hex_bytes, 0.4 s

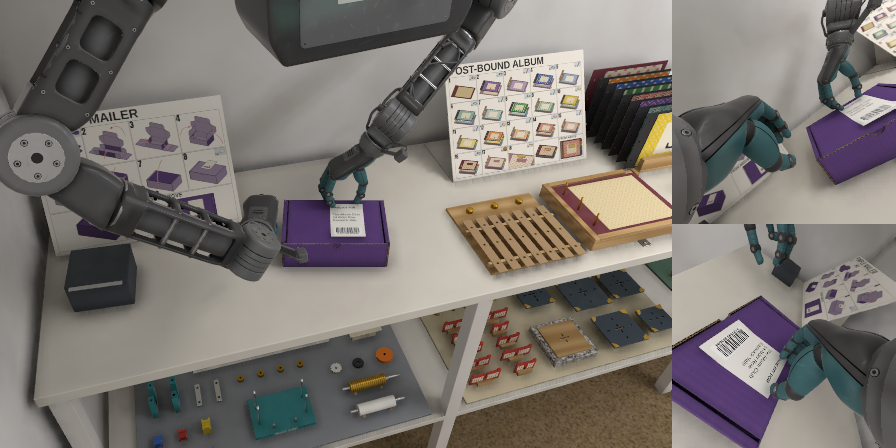R 42 819 1014, 0 100 -1, -99 0 -16, 42, tips 15 18 124, 21 76 125, 4 75 125, -12 76 122. L -114 761 852, -3 85 52, 4 52 -85, 27, tips 15 -25 125, 24 -68 125, 6 -68 125, -10 -41 66. Base. Camera 908, 2 66 75, 100 -3 0

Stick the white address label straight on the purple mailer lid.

9277FC76180580696BA078017DE80C8027F47FB80180580C800800800800800800800800800B7C800800800800800800800800800800800800800800800
